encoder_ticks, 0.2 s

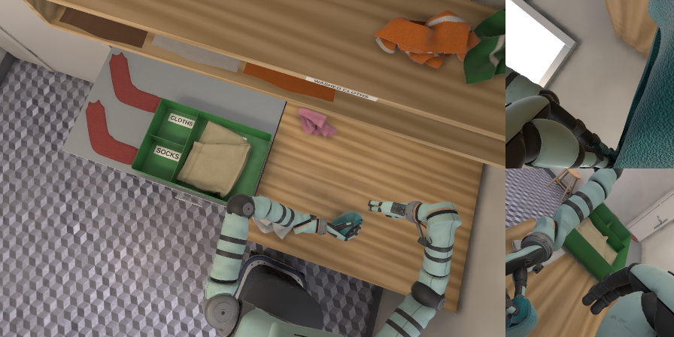R joints 85 43 -25 74 142 -128 5, 564 -138 1082, 0 -1 -100, 0 100 -1, 44, tips 13 11 105, 17 68 105, 3 68 105. L joints 101 37 -111 102 -66 -52 91, 513 -117 963, 77 -62 12, 63 78 -4, 0, tips 13 -34 106, 18 -42 106, 4 -43 107. Torso joints 189. Base. Camera 343 229 2073, 19 8 -98, 39 -92 0
3017,2541,1766,2884,3669,593,2105,44,13,11,105,17,68,105,3,68,105,3197,2471,789,3213,1303,1451,3079,0,13,-34,106,18,-42,106,4,-43,107,189,0,0,2048

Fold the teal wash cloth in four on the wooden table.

3013,2547,1767,2886,3674,591,2102,44,13,11,104,17,68,105,3,68,105,3198,2476,797,3232,1345,1462,3049,0,18,-71,86,15,-20,94,4,-29,99,189,0,0,2048
